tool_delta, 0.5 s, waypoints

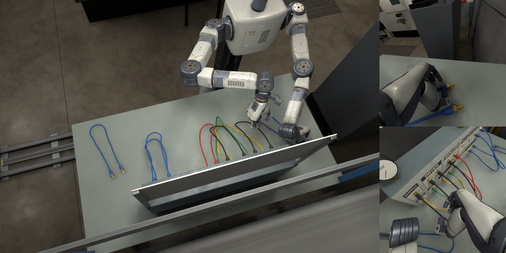R 371 1135 503, 56 81 -16, -74 41 -53, 15, tips 17 26 106, 17 68 108, 6 43 74, -10 40 66, -22 39 60. L 639 1337 488, 34 89 -30, -66 0 -75, 14, tips 18 -27 106, 17 -68 108, 6 -44 74, -10 -40 66, -21 -39 60. Base. Camera 1350, 2 92 39, 100 -2 0

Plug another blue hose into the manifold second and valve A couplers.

R500500501t500499500i500500500m500500500r500500499l501500499 L495495519500500500500t500500500i500500500m500500500r500500499l500500500 B500500500
